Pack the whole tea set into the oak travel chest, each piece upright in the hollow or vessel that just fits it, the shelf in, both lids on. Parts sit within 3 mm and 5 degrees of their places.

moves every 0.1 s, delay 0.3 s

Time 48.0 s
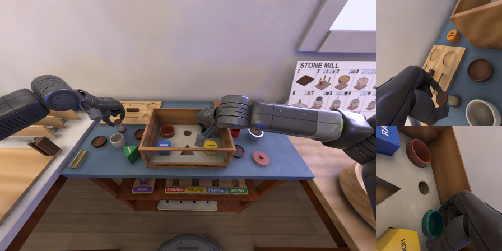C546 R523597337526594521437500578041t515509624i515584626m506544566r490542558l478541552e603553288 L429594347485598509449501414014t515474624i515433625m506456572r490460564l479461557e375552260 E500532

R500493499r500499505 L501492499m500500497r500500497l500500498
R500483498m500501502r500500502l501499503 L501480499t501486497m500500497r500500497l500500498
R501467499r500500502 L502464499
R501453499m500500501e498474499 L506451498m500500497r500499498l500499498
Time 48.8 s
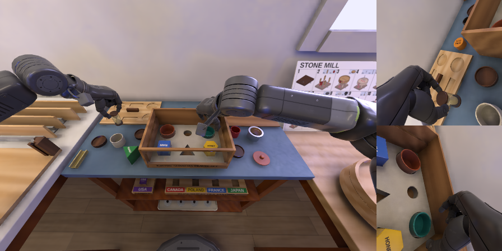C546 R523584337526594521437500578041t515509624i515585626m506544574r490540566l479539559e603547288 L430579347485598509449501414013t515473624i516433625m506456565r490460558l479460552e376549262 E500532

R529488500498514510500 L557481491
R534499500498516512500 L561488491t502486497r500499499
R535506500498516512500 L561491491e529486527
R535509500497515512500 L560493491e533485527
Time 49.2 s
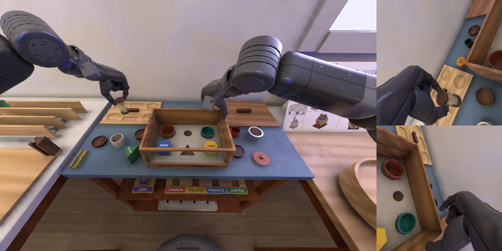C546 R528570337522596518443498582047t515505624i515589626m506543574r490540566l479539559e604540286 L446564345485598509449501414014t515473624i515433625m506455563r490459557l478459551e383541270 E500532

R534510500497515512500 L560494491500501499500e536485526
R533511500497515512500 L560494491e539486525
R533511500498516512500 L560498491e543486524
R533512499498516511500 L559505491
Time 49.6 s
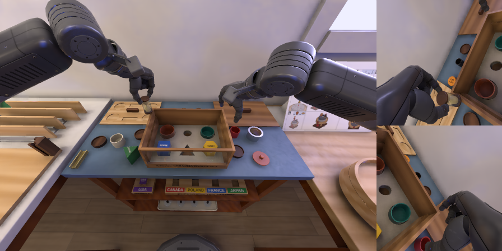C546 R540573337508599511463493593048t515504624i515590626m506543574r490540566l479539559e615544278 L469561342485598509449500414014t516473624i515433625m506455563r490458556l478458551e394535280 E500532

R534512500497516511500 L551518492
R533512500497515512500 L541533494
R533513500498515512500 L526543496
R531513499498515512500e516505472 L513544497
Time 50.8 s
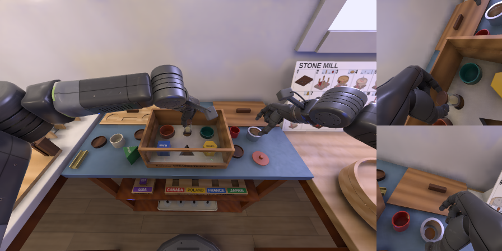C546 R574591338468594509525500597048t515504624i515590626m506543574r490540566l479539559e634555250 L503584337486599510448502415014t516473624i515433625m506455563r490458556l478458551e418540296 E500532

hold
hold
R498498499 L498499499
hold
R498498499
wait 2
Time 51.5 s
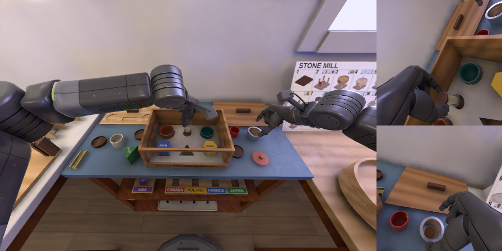C546 R574591337467594509527500596048t515504624i515590626m506543574r490540566l479539559e634556249 L502584337486599510448501415014t516473624i515433625m506455563r490458556l478458551e418540296 E500532

L498499499
L498500500499500501500
L498502500
L499504499499500501500
L499505499
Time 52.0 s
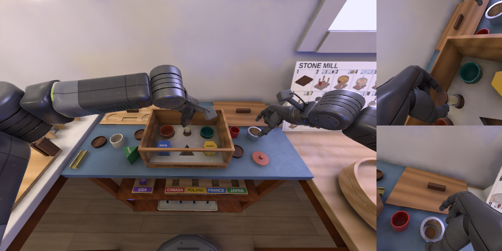C546 R574591337467594509527500596048t515504624i515590626m506543574r490540566l479539559e634556249 L502584337486599510448501415014t516473624i515433625m506455563r490458556l478458551e418540296 E500532

L499505499e500499500
L499504499
L499504499
L499504499
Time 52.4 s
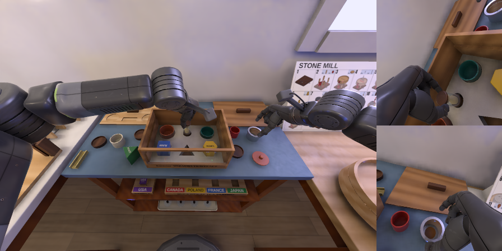C546 R574591337467594509527500596048t515504624i515590626m506543574r490540566l479539559e634556249 L502586338485599509448500415014t516473624i515433625m506455563r490458556l478458551e418541296 E500532

L499505499
L499505499
L499505499
L499504499
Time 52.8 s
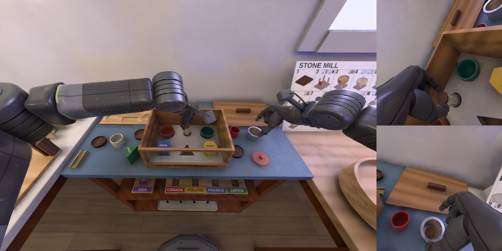C546 R574591337467594509527500596048t515504624i515590626m506543574r490540566l479539559e634556249 L502588337485599509448500415014t516473624i515433625m506455563r490458556l478458551e418541296 E500532

L499504499
L500503499
hold
hold
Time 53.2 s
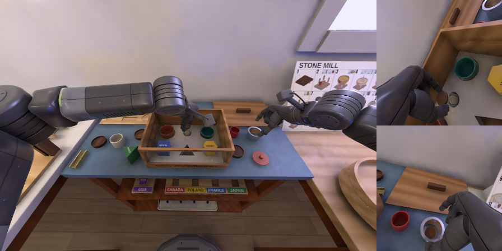C546 R574591337467594509527500596048t515504624i515590626m506543574r490540566l479539559e634556249 L502591337485598509448500415014t516473624i515433625m506455563r490458556l478458551e418543297 E500532

L499499499t501485496i501513497r500499499
hold
R499500499 Lt501489497i501510498r500499500
R498508499 L499499499t500497499i501504499r500501500
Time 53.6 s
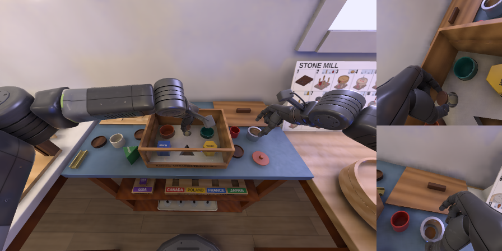C546 R574591337467594509527500596048t515504624i515590626m506543574r490540566l479539559e634556249 L502591337485599509448500415014t516473624i515433625m506455563r490458556l478458551e418543297 E500532

R498516498t500503500i500498500 L499500499t500501500i501500500
R498518498t500509500i500493500 Lt500502500i501499500
R499515499t500512500i500489500 Lt500502500i500499500
R499508499t500501500i500499500 Lt500502500i500498500
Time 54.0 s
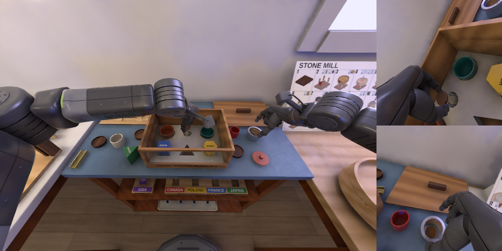C546 R574595337467594509527500596047t515504624i515589626m506543574r490540566l479539559e635557249 L502592337485599509448500415015t515474624i515432625m506455563r490458556l478458551e418543297 E500532

Rt501504500i501496500m500500499r500500499 Lt500503500i500497500
Rt501510499i501491499m500500497r500500497l500501498 Lt500503500m500500501r500500501
Rt501515499i501486499l501500497 Li500499500m500501505r500500503l500501501
Rm500500497r500500497l501501497 Lm500501506r500501503l500502505
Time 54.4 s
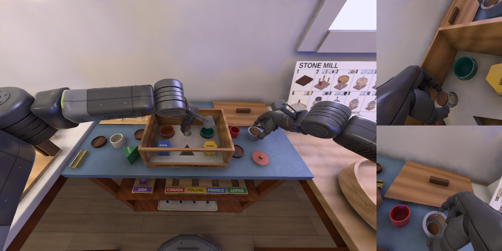C546 R573599337467594509527500596038t515511624i515584626m506543574r490540566l479539559e635558248 L502592337485599509448500415019t515476624i515429625m506455563r490458556l478458551e418543297 E500532

Rt501515498i501485498m500500497r500500497l501501497 Lm500500506r500501506l500501504
Rm500500497r500500497 Lm500500506
R499492499m500500497r500500497l500500498 L499492499m500500505l501502503
R499482499500501500500t500515498m500500497r500501497l500500498 L499481499m500500502r500500502l501502503
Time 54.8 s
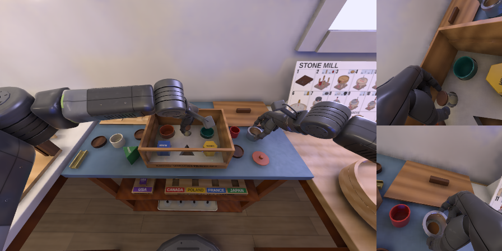C546 R573599337467594509527500596034t515513624i515582625m506544570r490540562l479540556e635558248 L502592337485599509448500415021t515478624i515428625m506456569r490459560l478460555e418543297 E500532

R498466499500503500500 L499464499m500500502r500500502
R495453499500505500500m500500497r500501498l500501498 L499451499r500500502
R487446499500506500500e493484518 L490448498499500498500t500506500i500495500r500500502l500499501e494476492
R477447499500507500500 L473459496497498495500t500511500i500489500e476485486
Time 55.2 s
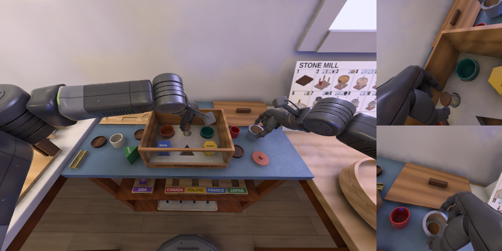C546 R573593337467594510529500596035t515513624i515581625m506544567r490541559l479540553e634557249 L502585337485599509448500415021t515478624i515428626m506456573r490460564l479462558e418540296 E500532

R465455499500507500500m500501498r500501498l500501499 L454475495496497492500t500511500i500489500l500499501e457499479
R454465499500507500500 L442491495496496491500
R447477498500507499500 L438503494495496490500
R443485499500508499500 L437507494495496490500
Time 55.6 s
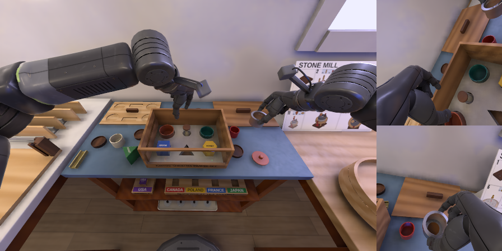C546 R565573337468594513537500593035t515513624i515581625m506544564r490541557l478541551e630550259 L493569337491599505450500413035t515488624i515418626m506457574r490460566l479461559e409534291 E500532

R442489499500508500500e458484545 L438508493495496490500
R441492498500508500500e453483543 L438508493495496490500
R441491498501507500500e449483539 L438509493495496490500
R441492498500507500500e445485536 L438509494496496490500
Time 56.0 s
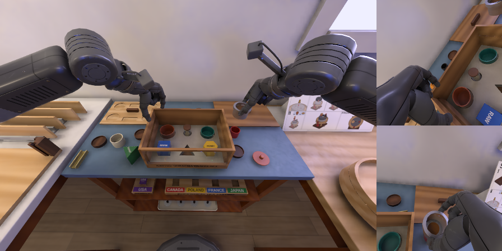C546 R547567337470594516546500589035t515513624i515581625m506545563r490542556l478542551e621546272 L472570335503600500454501411039t515491624i515416626m506457574r490460566l479461559e393540281 E500532

R441492498500507500500e443478529 L439514494495496490500
R443492498500507500500e443471521 L443521494495497490500
R443491498500507500500e442467514 L454528495496497491500
R443492499500508500500e439465508 L468534496496497493500
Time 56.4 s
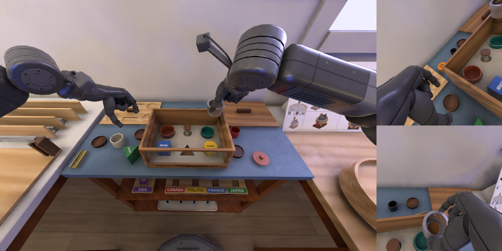C546 R521563337472594519556500583035t515513624i515581625m506545563r490542556l478542551e596537291 L446575332519598493460501408039t515491624i515416626m506457574r490460566l479461559e374550258 E500532

R444496499501508500500e437471504 L482532498497497494500
R445504499501508500500e437485504 L492525499498498496500
R452517499500507501500e446503505 L498514499499499498500
R465533498500507501500e456514506
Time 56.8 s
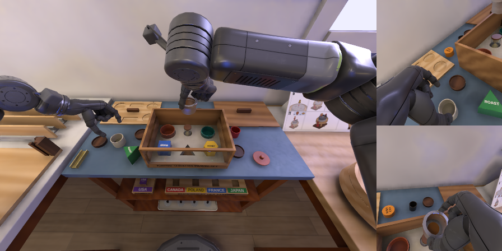C546 R501561337474594522563500578035t515513624i515581625m506545563r490542556l478542551e578526295 L432586331529595489463500407039t515491624i515416626m506457574r490460566l479461559e370553248 E500532

R479542499500506500500
R492541499501503500500
R499533499
R501523498
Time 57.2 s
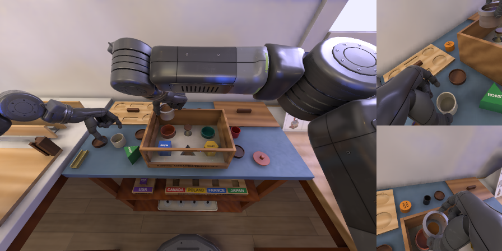C546 R483573338477594524571499570035t515513624i515581625m506545563r490542556l478542551e554527297 L431592331532594488464500407039t515491624i515416626m506457574r490460566l479461559e369555246 E500532

R501513499
hold
hold
hold
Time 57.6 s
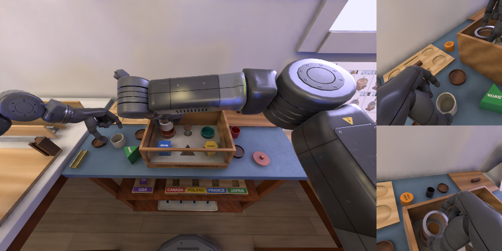C546 R482583337477594525572499570035t515513624i515581625m506545563r490542556l478542551e553533299 L431592331532594488464500407039t515491624i515416626m506457574r490460566l479461559e369555246 E500532

hold
hold
R502498499 L502499499
R503498499 L503499499
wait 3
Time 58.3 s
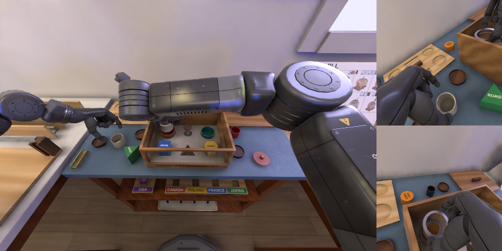C546 R482584338477594525572499570035t515513624i515581625m506545563r490542556l478542551e553533299 L431592331532594488464500407039t515491624i515416626m506457574r490460566l479461559e369555246 E500532

R501499499
R501500499
R501501499
R501503499
R501504498
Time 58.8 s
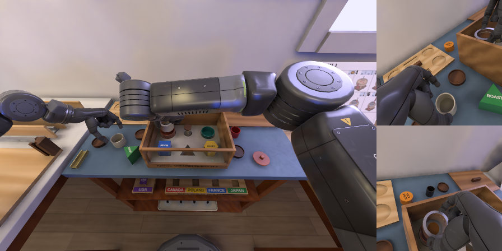C546 R483584338477594525572499570035t515513624i515581625m506545563r490542556l478542551e554533299 L432592331532594488464500407039t515491624i515416626m506457574r490460566l479461559e369555246 E500532

R501505498
R501504499
R501505499
R501505499
